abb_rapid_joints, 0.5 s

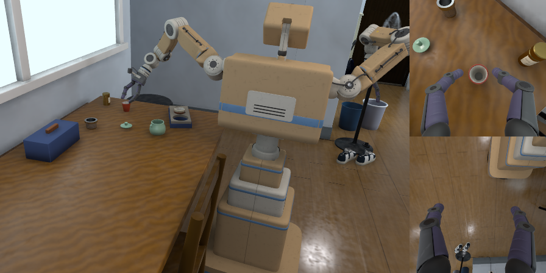R joints 156 42 -139 106 -84 43 45, 336 -381 193, -10 0 -100, 0 100 0, 126, tips 0 -74 146, 0 74 147. L joints -28 129 -41 88 -54 22 -28, 67 747 69, -56 32 -76, 50 87 0, 55, tips 0 36 146, 0 -36 146. Torso joints 357. Base. Camera -1460 -138 698, 87 26 -43, 32 -95 7
T_ROB_R: MoveAbsJ [155.7,42.5,-138.6,105.8,-84.1,43.3,45.0], vmax, fine, tool0;
T_ROB_R: g_MoveTo 126.1;
T_ROB_R: Set_thumb [0.0,-74.4,146.1];
T_ROB_R: Set_index [0.0,73.7,146.7];
T_ROB_L: MoveAbsJ [-27.6,129.5,-41.1,88.3,-53.7,21.7,-28.2], vmax, fine, tool0;
T_ROB_L: g_MoveTo 55.3;
T_ROB_L: Set_thumb [0.0,36.0,145.8];
T_ROB_L: Set_index [0.0,-36.0,146.4];
Set_torso [356.5];
Set_base [0.0,0.0,0.0];

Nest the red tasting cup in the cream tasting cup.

T_ROB_R: Set_index [0.0,73.6,146.8];
T_ROB_L: MoveAbsJ [-30.4,127.1,-38.8,87.5,-53.1,20.0,-26.8], vmax, fine, tool0;
T_ROB_L: g_MoveTo 25.9;
T_ROB_L: Set_thumb [0.0,24.7,145.8];
T_ROB_L: Set_index [0.0,-25.3,146.5];
